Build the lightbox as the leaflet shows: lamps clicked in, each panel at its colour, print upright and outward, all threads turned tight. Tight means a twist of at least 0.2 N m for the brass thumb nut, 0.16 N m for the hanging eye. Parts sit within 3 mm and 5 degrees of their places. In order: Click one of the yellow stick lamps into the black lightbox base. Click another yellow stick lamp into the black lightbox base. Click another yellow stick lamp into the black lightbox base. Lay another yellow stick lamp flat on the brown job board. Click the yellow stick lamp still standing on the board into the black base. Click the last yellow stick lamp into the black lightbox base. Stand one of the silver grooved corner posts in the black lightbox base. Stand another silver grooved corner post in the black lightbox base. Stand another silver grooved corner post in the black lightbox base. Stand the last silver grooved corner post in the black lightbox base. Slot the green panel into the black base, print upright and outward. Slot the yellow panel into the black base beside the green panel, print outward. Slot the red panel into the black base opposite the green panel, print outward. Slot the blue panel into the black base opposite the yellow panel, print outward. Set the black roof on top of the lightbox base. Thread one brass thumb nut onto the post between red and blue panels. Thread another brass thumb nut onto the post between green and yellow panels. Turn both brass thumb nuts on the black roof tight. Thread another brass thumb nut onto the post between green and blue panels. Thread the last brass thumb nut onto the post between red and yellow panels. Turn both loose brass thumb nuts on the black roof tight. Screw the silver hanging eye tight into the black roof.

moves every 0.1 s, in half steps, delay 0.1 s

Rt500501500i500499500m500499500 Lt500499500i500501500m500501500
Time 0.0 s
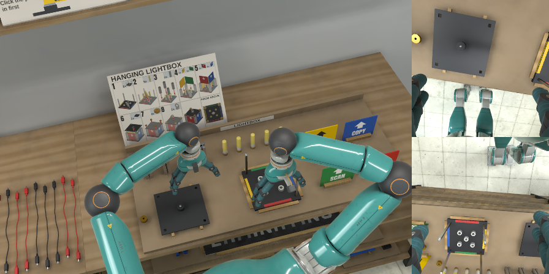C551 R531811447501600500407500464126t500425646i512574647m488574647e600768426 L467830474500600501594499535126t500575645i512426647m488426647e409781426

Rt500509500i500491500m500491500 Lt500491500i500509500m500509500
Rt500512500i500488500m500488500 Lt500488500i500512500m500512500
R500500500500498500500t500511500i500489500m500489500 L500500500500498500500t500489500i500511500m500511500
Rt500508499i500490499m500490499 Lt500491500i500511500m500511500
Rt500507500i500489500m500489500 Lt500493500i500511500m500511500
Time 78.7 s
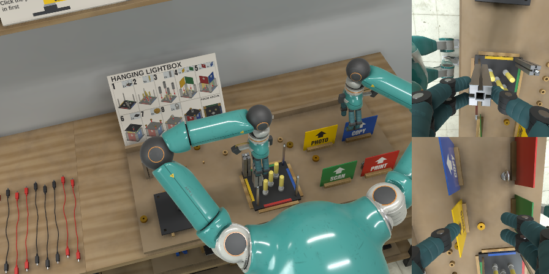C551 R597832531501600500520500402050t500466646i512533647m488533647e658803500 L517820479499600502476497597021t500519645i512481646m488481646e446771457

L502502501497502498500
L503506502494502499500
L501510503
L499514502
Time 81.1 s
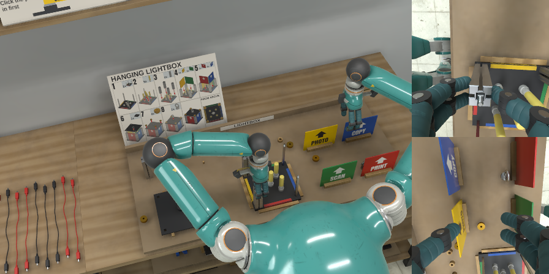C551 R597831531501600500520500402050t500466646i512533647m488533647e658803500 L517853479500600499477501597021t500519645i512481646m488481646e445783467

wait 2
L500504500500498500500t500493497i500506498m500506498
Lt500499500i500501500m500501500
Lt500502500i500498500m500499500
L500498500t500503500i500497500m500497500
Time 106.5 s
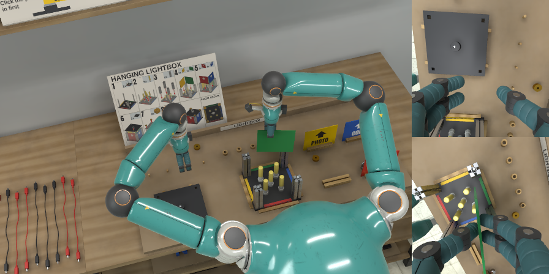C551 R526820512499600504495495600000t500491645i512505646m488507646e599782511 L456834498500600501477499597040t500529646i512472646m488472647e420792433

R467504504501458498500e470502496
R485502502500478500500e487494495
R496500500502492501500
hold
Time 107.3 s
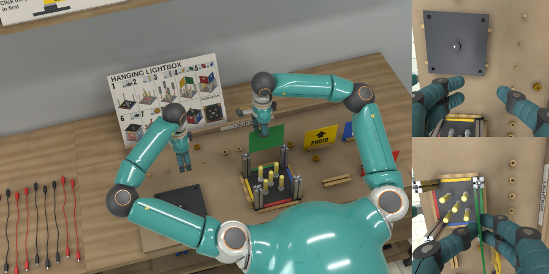C551 R521821514499600506480494598000t500491645i512505646m488507646e594782510 L456834498500600501477499597040t500529646i512472646m488472647e420792433

R498530503
R502528501
R500518500
R500512500
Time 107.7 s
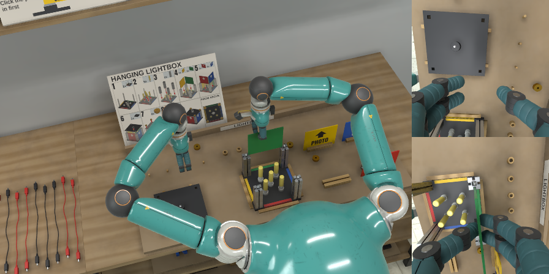C551 R521826515500600507481493598000t500491645i512505646m488507646e594785511 L456834498500600501477499597040t500529646i512472646m488472647e420792433

R500512500
R500508500
hold
hold
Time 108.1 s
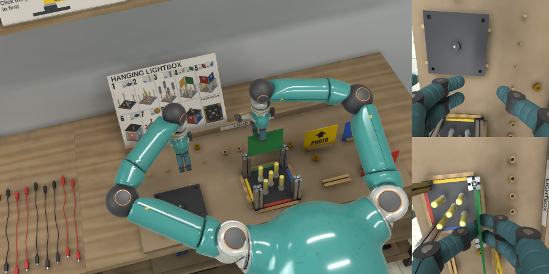C551 R521828515500600507481493598000t500491645i512505646m488507646e594786512 L456834498500600501477499597040t500529646i512472646m488472647e420792433

R500520500
R500542500
R502558501500502500500
R500562500
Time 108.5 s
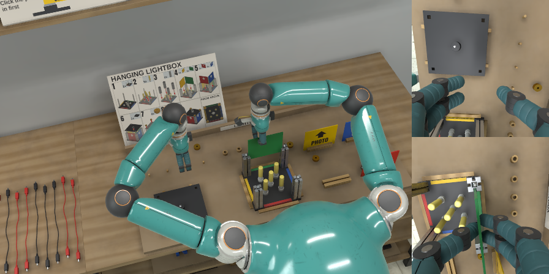C551 R521836515500600507481493598000t500491645i512505646m488507646e595789514 L456834498500600501477499597040t500529646i512472646m488472647e420792433

R500566500
R501564498e504524509
R500554500
R500542500
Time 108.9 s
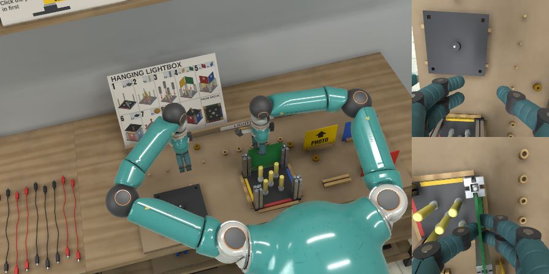C551 R521849515500600507482493598000t500491645i512505646m488507646e595795516 L456835498500600501477499597040t500529646i512472646m488472647e420792433

R500532500
R500522500
hold
R500502500
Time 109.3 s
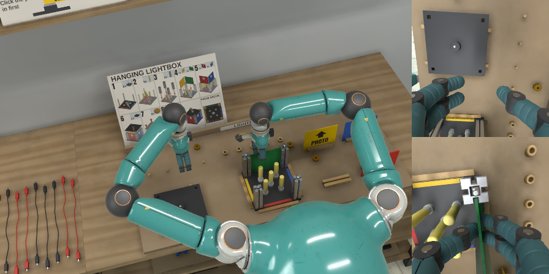C551 R521854515500600507482493598000t500491645i512505646m488507646e595798517 L456834498500600501477499597040t500529646i512472646m488472647e420792433

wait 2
Rt500507497i500495498m500495498
Rt500499500i500499500m500499500
Rt500498500i500501500m500502500
R500496500t500497500i500503500m500503500
R503474502t500497500i500504500m500504500
R513450505t500492500i500510500m500508500
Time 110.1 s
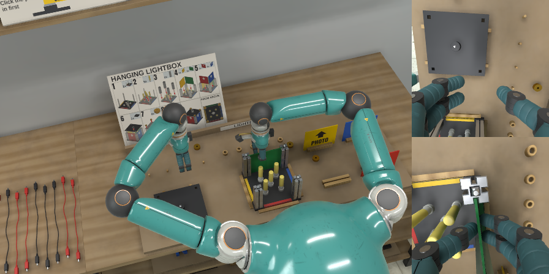C551 R521853515500600507482493598003t500488645i512507647m488509646e596797516 L456835498500600501477499597040t500529646i512472646m488472647e420792433

R546444521498498499500t500491500i500512500m500511500
R581454539496498500500
R605468551496496500500
R613484556496496500500i500503500e605502495
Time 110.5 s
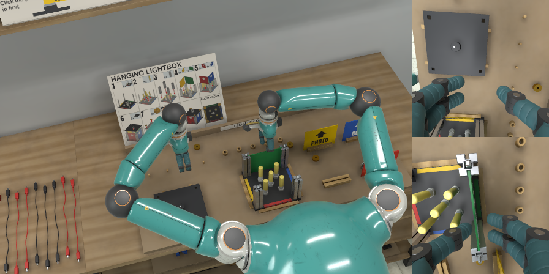C551 R533843521500600506481494598022t500480645i512518647m488519646e610794516 L456834498500600501477499597040t500529646i512472646m488472647e420792433

R613502556496496500500t500499500e601510491
R612518555496496500500e597516486
R612524555497498498500
R605522551497498498500
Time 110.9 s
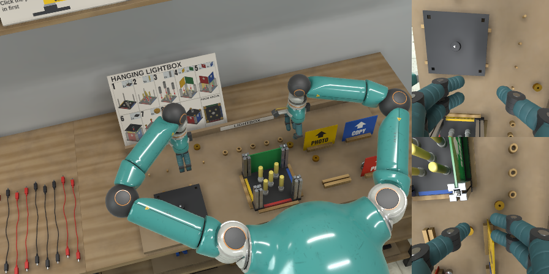C551 R558844533499600502478498597025t500479645i512520647m488520646e632797513 L456834498500600501477499597040t500529646i512472646m488472647e420792433

R583518540497498498500
R560512529498498499500
R530508516498498499500
R509502505
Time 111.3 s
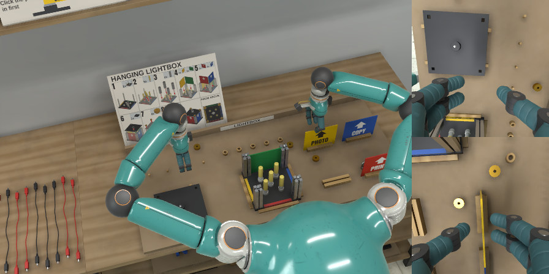C551 R574847540500600500476500597025t500478645i512520647m488520646e641800510 L456835498500600501477499597040t500529646i512472646m488472647e420792433

hold
hold
hold
R500514500t500504500i500496500m500496500
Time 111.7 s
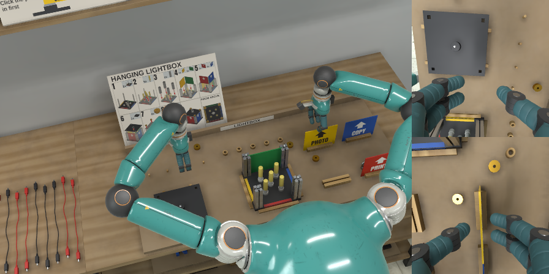C551 R574847540500600500476500597025t500478645i512520647m488520646e641800510 L456834498500600501477499597040t500529646i512472646m488472647e420792433

R499528502t500505500i500495500
R499536502i500495500m500496500
R498534499t500505500i500495500m500495500
R498530499t500505500i500495500
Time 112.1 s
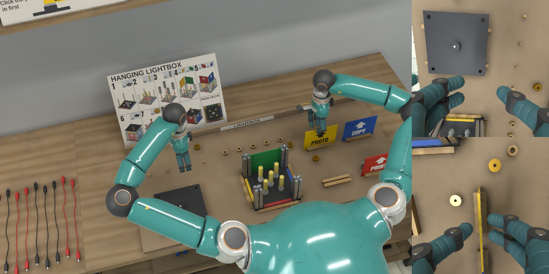C551 R574853541500600500476500597016t500483645i512516647m488517646e642803511 L456834498500600501477499597040t500529646i512472646m488472647e420792433

R500524500i500495500m500496500
Rt500505500i500495500m500495500
R500504500t500505500i500495500
Ri500495500m500495500
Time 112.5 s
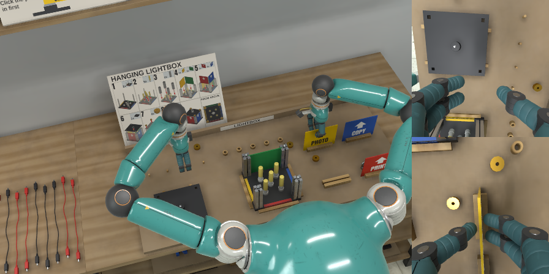C551 R574857540500600500476500597006t500488645i512511647m488512646e642804511 L456834498500600501477499597040t500529646i512472646m488472647e420792433

Rt500505500i500494500m500495500
Rt500499500i500499499m500495500
Rt500501500i500498499m500498500
R500496500t500506497i500494497m500497498
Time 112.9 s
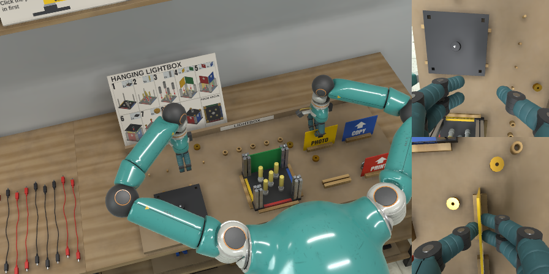C551 R574857540500600500476500597001t500490646i512508647m488508647e642804511 L456834498500600501477499597040t500529646i512472646m488472647e420792433

R500476500t500513494i500490496m500494496e498480496
R493450496500504500500t500517492i500488495m500490495e493472496
R470430480501522498500t500515492
R446422461501540498500t500514493
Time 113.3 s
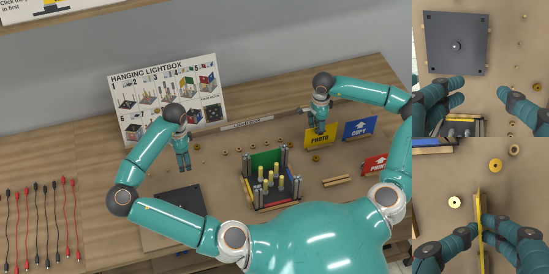C551 R572850540500600500479500598000t500492645i512507647m488508646e639799511 L456835498500600501477499597040t500529646i512472646m488472647e420792433

R432416454501550498500
R427412451501556498500m500489495
R426412449501556498500e428442499
R424418448501556498500e425440493
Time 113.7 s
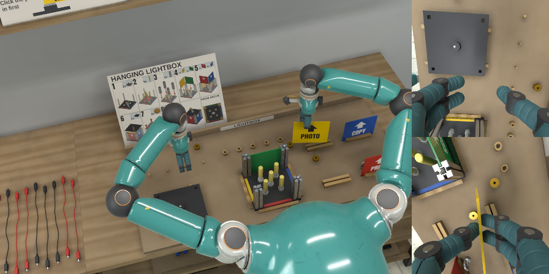C551 R558832530502600501517499599000t500492645i512507647m488508646e626789512 L456834498500600501477499597040t500529646i512472646m488472647e420792433

R417438443501562498500e420446489
R409462438504570498500e412452487
R402484434504574498500e410460483
R398494429503576499500e404464477
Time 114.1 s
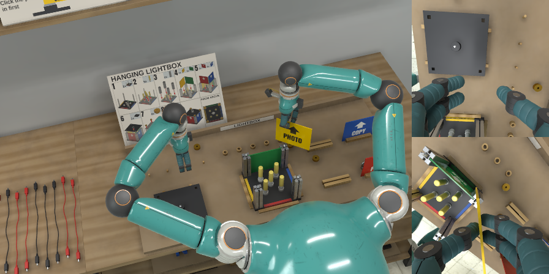C551 R540820518504600502560496580000t500492645i512507647m488508646e607778509 L456834498500600501477499597040t500529646i512472646m488472647e420792433

R399500430503576499500e405468471
R406500435504572500500
R426502449504558500500
R449504465503542499500
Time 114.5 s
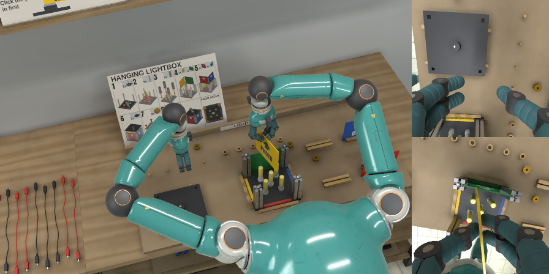C551 R519820503506600503592493538000t500492645i512507647m488508646e588772503 L456834498500600501477499597040t500529646i512472646m488472647e420792433

R473502484502522501500
hold
hold
hold
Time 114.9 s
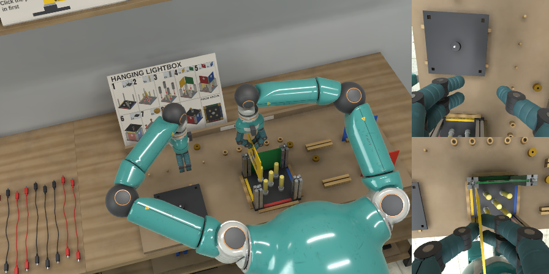C551 R514820500507600503597493524000t500492645i512507647m488508646e584771501 L456835498500600501477499597040t500529646i512472646m488472647e420792433

R491506499498504499500
R485512498497508498500
R489524498
R496530500
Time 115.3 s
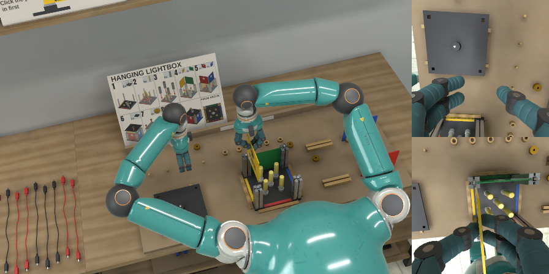C551 R512822500507600501597492521000t500492645i512507647m488508646e582773501 L456835498500600501477499597040t500529646i512472646m488472647e420792433

R500526500
R500518500
R500514500
R500512500
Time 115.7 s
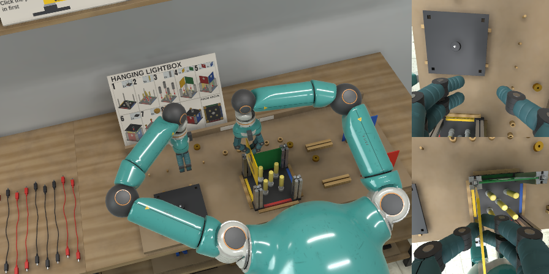C551 R512827500507600501597492521000t500492645i512507647m488508646e582775502 L456834498500600501477499597040t500529646i512472646m488472647e420792433

hold
hold
R500500500
hold
R500504500
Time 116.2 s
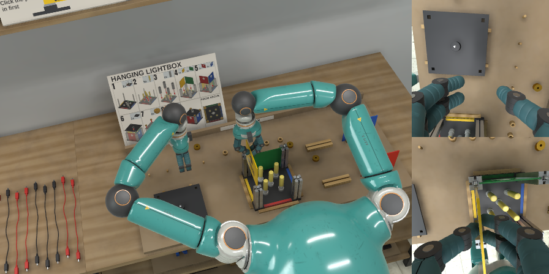C551 R512829500507600501597492521000t500492645i512507647m488508646e582775503 L456834498500600501477499597040t500529646i512472646m488472647e420792433

R500520500
R500540500
R499556502
R499564502e500520512
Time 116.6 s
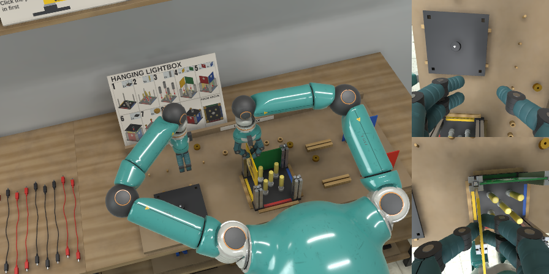C551 R512836500507600501597492521000t500492645i512507647m488508646e582778505 L456834498500600501477499597040t500529646i512472646m488472647e420792433

R500566500
R500564500
R500556500
R502544501500502500500
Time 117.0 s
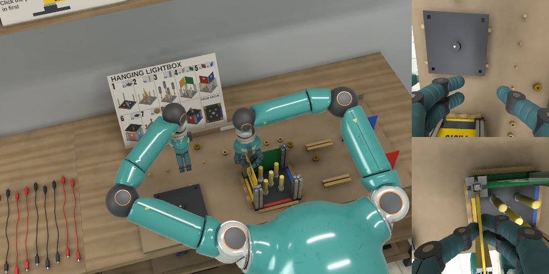C551 R512850500508600501597492521000t500492645i512507647m488508646e581783507 L456834498500600501477499597040t500529646i512472646m488472647e420792433

R500530500
R500520500
R500510500
hold
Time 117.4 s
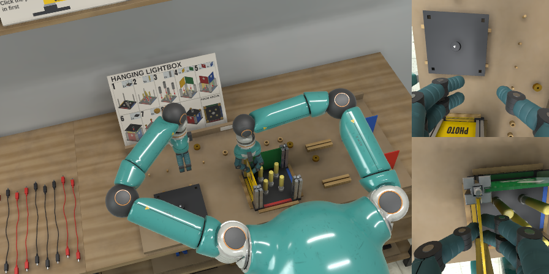C551 R512854500507600501598492520000t500492645i512507647m488508646e581786508 L456834498500600501477499597040t500529646i512472646m488472647e420792433

hold
Rt500507497i500494498m500494498
R500504500500498500500t500499500i500499500m500499500
Rt500498500i500502500m500502500
R502500501500500500500t500497500i500503500m500503500
R502476501500502500500t500497500i500504500m500504500
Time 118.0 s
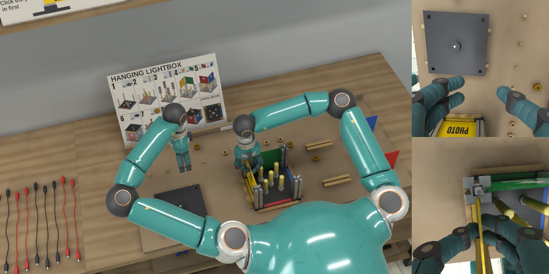C551 R512855500507600501597493521001t500490645i512508647m488509646e581786508 L456835498500600501477499597040t500529646i512472646m488472647e420792433

R507452500500504500500t500492500i500509500m500508500
R540452503502514501500t500490500i500511500m500510500
R578466507502528501500t500491500e580464503
R605482512501538503500
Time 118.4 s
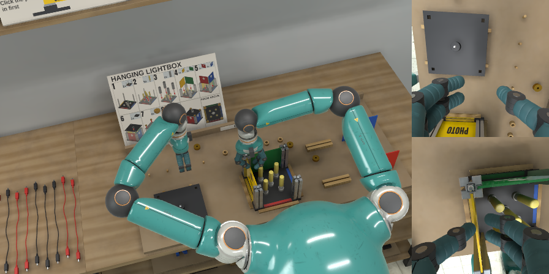C551 R518847501507600502599493513018t500482645i512517647m488517646e590780508 L455835498500600501477499597040t500529646i512472646m488472647e420792433

R617496512501542503500
R619502511502544501500
R621502512502546501500e622490487
R621502512502546501500e623496478
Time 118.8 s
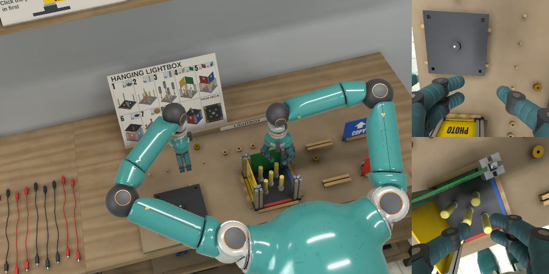C551 R543846503505600502598495482025t500479645i512520647m488520646e617777507 L456835498500600501477499597040t500529646i512472646m488472647e420792433

R621502512500544500500e624506472
R621502512500544500500e622514464
R621502512500544500500e621520454
R621502512500544500500e617528444
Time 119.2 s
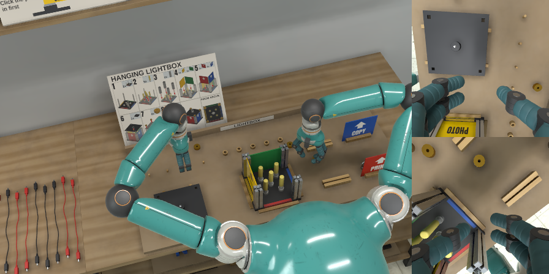C551 R569846505504600501587497450025t500479645i512521647m488520646e644780499 L456834498500600501477499597040t500529646i512472646m488472647e420792433

R621502512502544501500e613536435
R621504512502544501500e606544428
R621504512500544500500
R621504512500544500500
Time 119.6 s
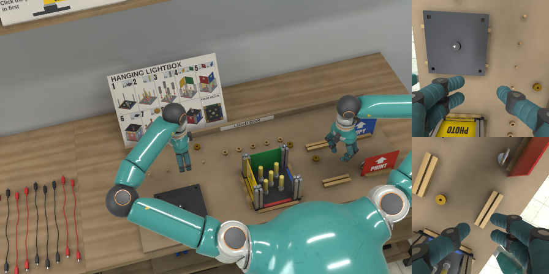C551 R595847507502600501566499425025t500479645i512521647m488520646e668789483 L456834498500600501477499597040t500529646i512472646m488472647e420792433

R621502512500546500500
R619502511500544500500
R612502511500540500500
R590502510500532500500
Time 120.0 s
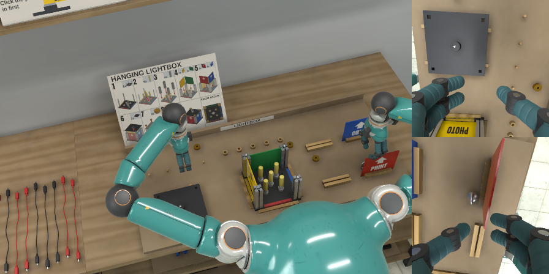C551 R620847509500600500538500407025t500479645i512521647m488520646e681800464 L456835498500600501477499597040t500529646i512472646m488472647e420792433

R561500506500524500500
R530500504
R509500501
R500500500499500497500
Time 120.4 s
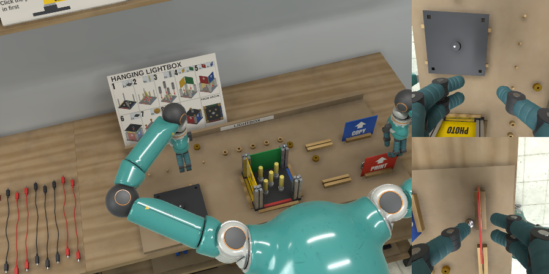C551 R631848510499600500524500403025t500479645i512521647m488520646e684803459 L456834498500600501477499597040t500529646i512472646m488472647e420792433

hold
hold
R499512502t500504500i500495500m500496500
R496526502i500494500
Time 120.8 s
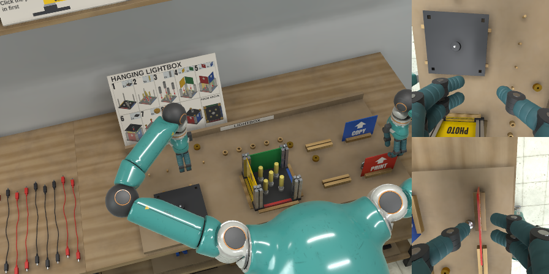C551 R631848510500600500524500403025t500479645i512520647m488520646e683803459 L456834498500600501477499597040t500529646i512472646m488472647e420792433

R496534502501500503500t500505500m500495500
R497534501t500505500i500494499m500495500
R500530500t500504500i500494499m500495500
R500522500t500504500i500495500m500495500
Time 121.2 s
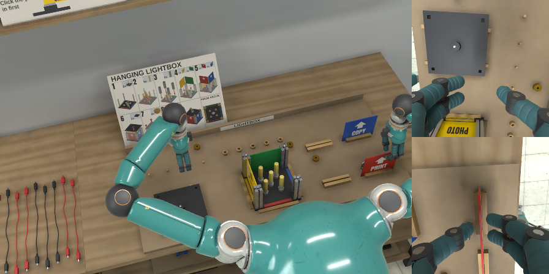C551 R631855511499600500524500403013t500484645i512514647m488515646e684803458 L456834498500600501477499597040t500529646i512472646m488472647e420792433

R500512500t500504500i500495500m500495500
R500504500t500504500i500496500m500495500
Rt500504500i500495500m500495500
Rt500504500i500495500m500495500
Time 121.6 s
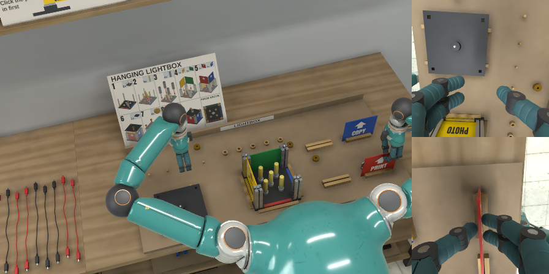C551 R631857511499600500524500403003t500489645i512508646m488509647e684803458 L456834498500600501477499597040t500529646i512472646m488472647e420792433

Rt500501500i500499500m500498500
Rt500505497i500496498m500497498
R500498500500498500500t500511495i500492496m500493496
R500478500t500515493i500489495m500490495
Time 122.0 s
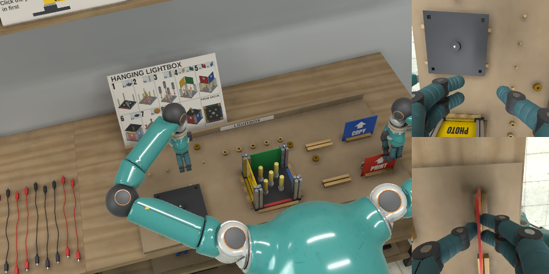C551 R631857511499600500525500403000t500490645i512507647m488507646e684803458 L456834498500600501477499597040t500529646i512472646m488472647e420792433

R494456499i500490495
R461448491i500489495m500490496
R427448482498500499500
R408450475
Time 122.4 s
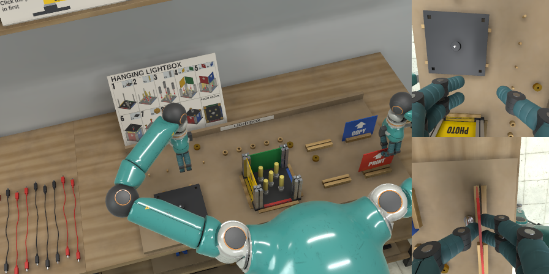C551 R625848509499600500525500403000t500492645i512506646m488507646e683802460 L456834498500600501477499597040t500529646i512472646m488472647e420792433

R400450473m500489495
R398448472497500501500
R398448472e438444568
R398448472497500501500e431442564
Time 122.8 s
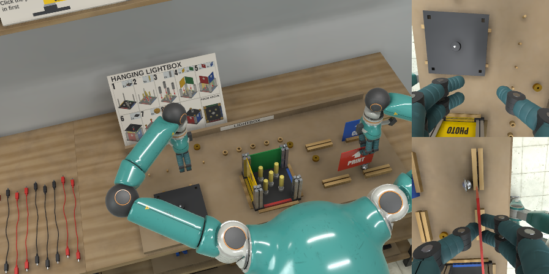C551 R602836503501600499525498403000t500492645i512506646m488507646e671790479 L456835498500600501477499597040t500529646i512472646m488472647e420792433

R399448470e424446561
R399450470497500501500
R398452472497500501500
R398456472497500501500
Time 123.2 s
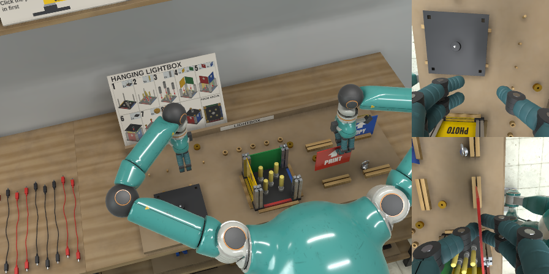C551 R580825497502600498525497403000t500492645i512506646m488507646e653778492 L456834498500600501477499597040t500529646i512472646m488472647e420792433

R395464470497500501500e399464544
R392480470497500501500e395470540
R392494470e392472529
R392500470497500501500e394474518
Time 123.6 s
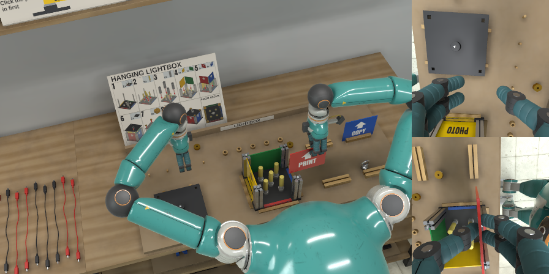C551 R557820490502600496525496403000t500492645i512506646m488507646e629771500 L456834498500600501477499597040t500529646i512472646m488472647e420792433

R401502471
R420502478e421496511
R445502486499500502500e444510515
R474502494e472512511
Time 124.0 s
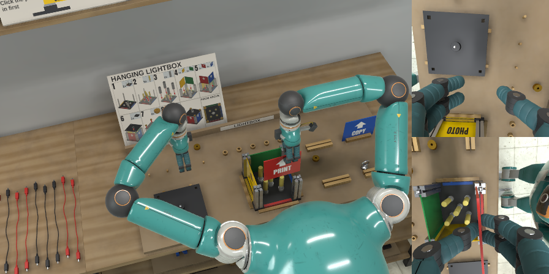C551 R541820486503600495524495403000t500492645i512506646m488507646e614768502 L455835498500600501477499597040t500529646i512472646m488472647e420792433

hold
hold
hold
R502504492500502504500
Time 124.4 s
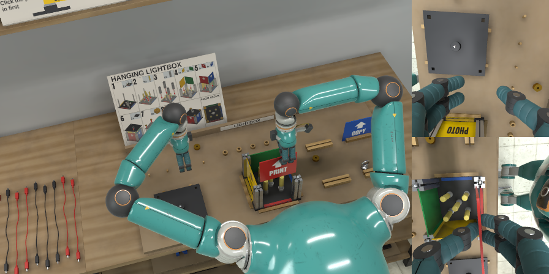C551 R539821485502600495525495403000t500492645i512506646m488507646e610770503 L456834498500600501477499597040t500529646i512472646m488472647e420792433

R504510486499504506500
R504522489
R502532497
R500528500
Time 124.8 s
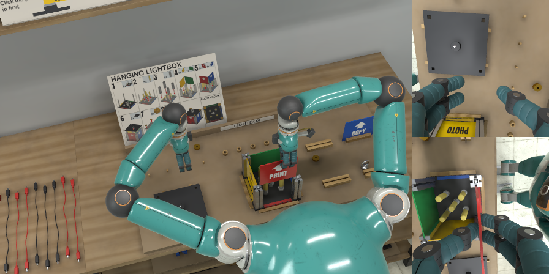C551 R539825483499600494523495403000t500492645i512506646m488507646e612771504 L456834498500600501477499597040t500529646i512472646m488472647e420792433

R500516500
R500512500
R500512500
R500508500
